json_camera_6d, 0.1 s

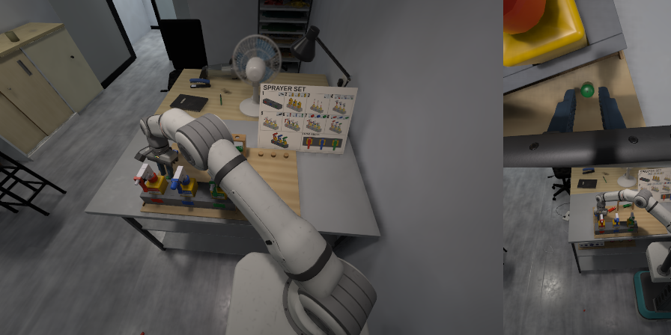R -355 27 823, -7 77 64, -94 -26 22, 27. Base. Camera 1489, 0 -63 -78
{"arm": {"position": [-0.355, 0.027, 0.823], "rotation": [-0.334, 0.587, -0.737, -0.940, -0.264, 0.216], "gripper": 0.027}, "base": [0.000, 0.000, 0.000]}

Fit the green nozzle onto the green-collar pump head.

{"arm": {"position": [-0.357, 0.038, 0.831], "rotation": [-0.334, 0.587, -0.737, -0.940, -0.264, 0.216], "gripper": 0.027}, "base": [0.000, 0.000, 0.000]}
